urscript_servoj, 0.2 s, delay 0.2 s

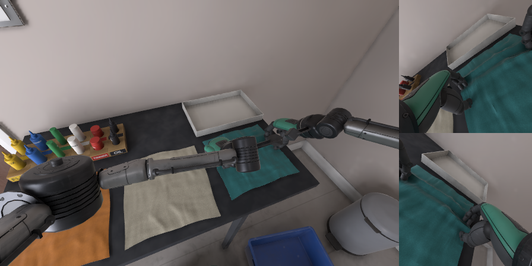R joints 53 79 -71 105 65 -33 22, 492 -341 15, 0 5 -100, 97 23 2, 25, tips 14 32 124, 21 74 125, 4 69 125, -10 42 60, -22 40 55. L joints 65 -2 -89 85 21 -94 101, 443 -142 15, 3 -4 -100, -97 -24 -2, 34, tips 15 -31 124, 21 -81 125, 4 -79 125, -10 -40 66, -21 -39 60. Torso joints 258. Base. Head -9 41. Camera 129 -12 510, 67 -11 -74, -15 -99 2
servoj([0.9318, 1.3818, -1.2404, 1.8310, 1.1297, -0.5685, 0.3840]) # right
rq_move(190) # right
set_thumb([0.014, 0.032, 0.124]) # right
set_index([0.021, 0.074, 0.125]) # right
set_middle([0.004, 0.069, 0.125]) # right
set_ring([-0.010, 0.042, 0.060]) # right
set_little([-0.022, 0.040, 0.055]) # right
servoj([1.1335, -0.0380, -1.5536, 1.4800, 0.3643, -1.6419, 1.7594]) # left
rq_move(166) # left
set_thumb([0.015, -0.031, 0.124]) # left
set_index([0.021, -0.081, 0.125]) # left
set_middle([0.004, -0.079, 0.125]) # left
set_ring([-0.010, -0.040, 0.066]) # left
set_little([-0.021, -0.039, 0.060]) # left
set_torso([0.258])
set_base([0.000, 0.000, 0.0000])
set_head([-0.1486, 0.7206])

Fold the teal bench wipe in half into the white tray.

servoj([0.9289, 1.3779, -1.2439, 1.8250, 1.1326, -0.5658, 0.3811]) # right
rq_move(191) # right
set_index([0.021, 0.075, 0.125]) # right
set_middle([0.004, 0.067, 0.125]) # right
set_little([-0.021, 0.040, 0.055]) # right
servoj([1.1314, -0.0395, -1.5569, 1.4733, 0.3632, -1.6370, 1.7598]) # left
rq_move(187) # left
set_index([0.021, -0.074, 0.126]) # left
set_middle([0.004, -0.069, 0.126]) # left
set_base([0.000, 0.000, 0.0001])
set_head([-0.1513, 0.7202])
